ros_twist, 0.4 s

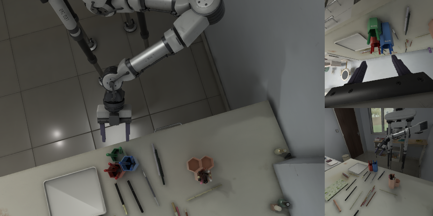R 664 -178 198, 67 -38 -63, 42 90 -11, 70. Camera 832 -70 1258, -17 8 -98, 45 89 -1

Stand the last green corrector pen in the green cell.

twist: {linear: {x: -0.001, y: 0.000, z: -0.001}, angular: {x: 0.00, y: 0.00, z: 0.00}}
gripper: {position: 0.110}
